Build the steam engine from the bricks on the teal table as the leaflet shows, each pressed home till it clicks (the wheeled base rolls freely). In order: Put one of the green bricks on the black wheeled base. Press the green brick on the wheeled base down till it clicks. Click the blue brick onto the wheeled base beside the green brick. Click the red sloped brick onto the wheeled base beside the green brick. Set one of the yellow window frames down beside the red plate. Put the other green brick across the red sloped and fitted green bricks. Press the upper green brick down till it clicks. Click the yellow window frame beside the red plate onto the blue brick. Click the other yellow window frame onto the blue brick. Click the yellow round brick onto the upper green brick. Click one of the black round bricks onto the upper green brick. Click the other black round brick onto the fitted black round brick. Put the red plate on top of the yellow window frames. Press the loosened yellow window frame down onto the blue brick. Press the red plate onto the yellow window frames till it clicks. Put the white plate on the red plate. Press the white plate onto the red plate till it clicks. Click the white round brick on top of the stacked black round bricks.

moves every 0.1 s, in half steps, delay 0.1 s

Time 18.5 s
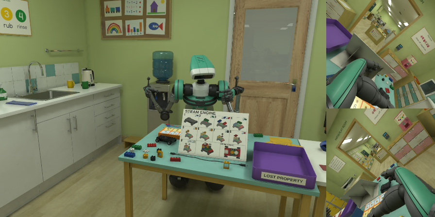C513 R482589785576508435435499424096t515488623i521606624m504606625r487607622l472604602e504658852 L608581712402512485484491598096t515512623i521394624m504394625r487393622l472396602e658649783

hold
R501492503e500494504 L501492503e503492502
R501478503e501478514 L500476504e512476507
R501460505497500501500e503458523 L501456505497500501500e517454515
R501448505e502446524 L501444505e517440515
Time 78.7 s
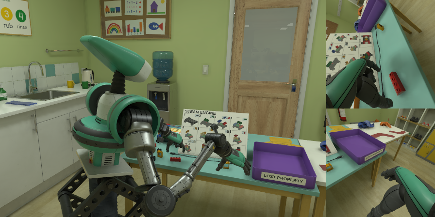C513 R575625501498591542600500505096t515488623i521606624m504606625r487607622l472604602e497615421 L519649600501591541400499504054t515501625i515406625m506457574r490460566l478461559e420614622

hold
hold
L501516498
L503532499
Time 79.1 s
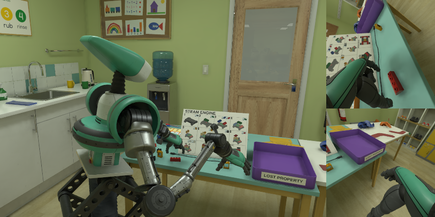C513 R575625501498591542600500505096t515488623i521606624m504606625r487607622l472604602e497615421 L519649600501591541400500504054t515501625i515406625m506457574r490460566l478461559e420614622

L501540498500502500500
L501536498
L500530500
L500522500
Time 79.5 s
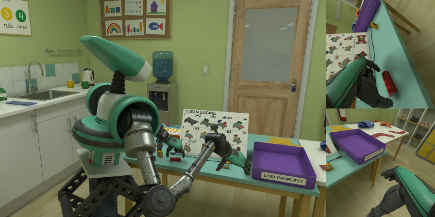C513 R575625501498591542600500505096t515488623i521606624m504606625r487607622l472604602e497615421 L519656600502591542400500505054t515501625i515406625m506457574r490460566l478461559e419615621

hold
hold
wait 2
L500500500t500498500i500503500
Lt500492500i500509500
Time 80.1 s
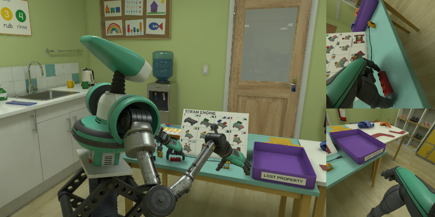C513 R575625501498591542600500505096t515488623i521606624m504606625r487607622l472604602e497615421 L519659600502591541400500505054t515501625i515406625m506457574r490460566l478461559e418616620

Lt500489500i500512500
Lt500489500i500512500
Lt500489500i500511500
Lt500493500i501508500r500500499
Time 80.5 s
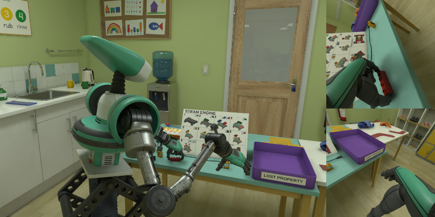C513 R575625501498591542600500505096t515488623i521606624m504606625r487607622l472604602e497615421 L519659600502591542400500505041t515492625i515417625m506457574r490460566l478461559e418616620

Lt501477497i502523496m500500497r500500498l501500498
Lt503461492i505538490r500500497
Lt503457489i505541487m500500497r500500497l501499497
Lt503456488i505543486m500500497r500500497
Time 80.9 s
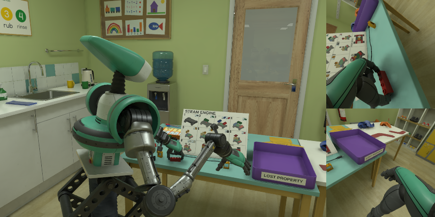C513 R575625501498591542600500505096t515488623i521606624m504606625r487607622l472604602e497615421 L519659600502591542400500505038t515490625i516419625m506457571r490460564l479461557e418616620

Lm500500497r500500497l501500498
Lm500500497r500500497l500500498
Lm500500497r500500497l500500498
hold
Ri499500500m500493500r500499500 Lm500500497r500499498l500499498
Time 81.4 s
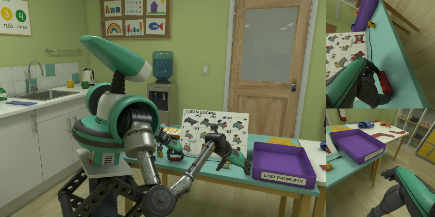C513 R575625501498591542600500505096t515488623i521606624m504606625r487607622l472604602e497615421 L519659600502591541400500505037t516490625i513418625m506456566r490460559l479460554e418616620

Ri497500500m500467494r500480501l501492504
Ri495500500m501445473r501448487l503463506
Rm502451457r502439457l507439486 Lt502457488m500499498r500499499l500499498
Ri497500500m502475462r502461448l506449460
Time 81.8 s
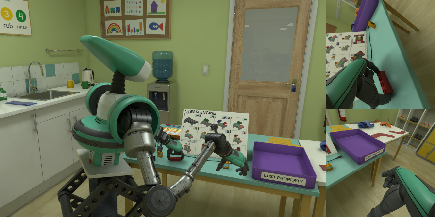C513 R575625501498591542600500505079t515488623i517605624m505558608r488565615l474577609e497615421 L519659600502591541400500505037t516490625i513418625m506456564r490459558l478459552e418616620

Rm501493480r502488463l504476457
Rm500498493r501499489l500497473 Lm500499500r499499499
Rm500499495r500500498
R501500503t500502501i500493502r500500497l500501496 L500496500
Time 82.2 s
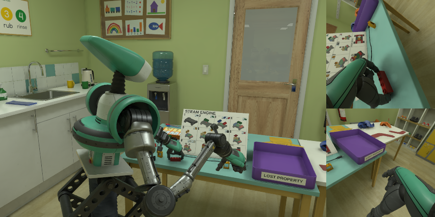C513 R575625501498591542600500505072t515488623i515605624m506543578r490540570l479539562e497615421 L519659600502591541400500505038t515490625i514418625m506455563r490458556l478458551e418616620

R511504518500502500500t500508501i500488501 L500476500497496501500
R519508539500504500500t500512501i500485501 L499456502494492499500
R517512566502508501500t500513501i500489500 L498446508485484498500
R508514586503510499500i500489500 L494446518478476499500
